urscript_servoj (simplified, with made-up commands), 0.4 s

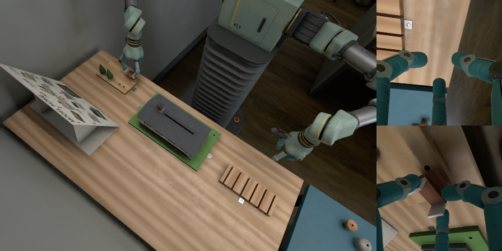R joints 65 76 -84 119 -138 79 86, 417 -398 62, 24 0 -97, -48 87 -12, 37, tips 0 -34 146, 10 6 139, -27 21 145. L joints 114 65 -122 108 -111 93 -131, 443 386 180, 0 0 -100, -80 -61 0, 35, tips 0 26 146, 22 -13 146, -22 -13 146. Torso joints 388. Base. Camera 880 150 859, -42 -16 -89, -56 82 11
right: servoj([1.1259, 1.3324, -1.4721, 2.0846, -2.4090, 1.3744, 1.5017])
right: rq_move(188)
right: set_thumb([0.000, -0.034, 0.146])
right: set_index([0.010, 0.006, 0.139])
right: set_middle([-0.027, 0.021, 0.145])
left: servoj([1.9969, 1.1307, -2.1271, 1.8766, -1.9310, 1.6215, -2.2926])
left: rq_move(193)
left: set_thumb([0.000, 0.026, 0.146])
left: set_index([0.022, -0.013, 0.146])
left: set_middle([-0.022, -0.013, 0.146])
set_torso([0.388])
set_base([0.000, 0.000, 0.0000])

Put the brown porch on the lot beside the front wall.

right: servoj([1.1680, 1.1473, -1.4908, 2.2439, -2.5845, 1.6049, 1.7225])
right: rq_move(220)
right: set_thumb([0.000, -0.012, 0.137])
right: set_index([0.006, 0.003, 0.137])
right: set_middle([-0.007, -0.005, 0.133])
left: servoj([1.9955, 1.1299, -2.1270, 1.8746, -1.9303, 1.6203, -2.2933])
left: rq_move(191)
